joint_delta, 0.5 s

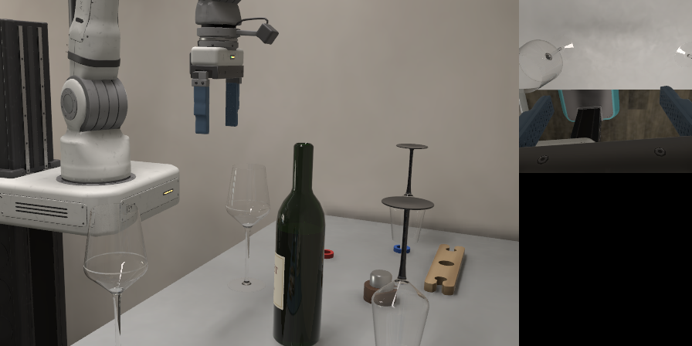R joints 25 4 121 0 55 -25, 414 -163 1131, 0 0 -100, 0 -100 0, 110. Torso joints 566. Base. Camera 802 -1058 1241, -32 93 -19, 94 33 2

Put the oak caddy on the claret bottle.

R427550479499471479476 B500500500
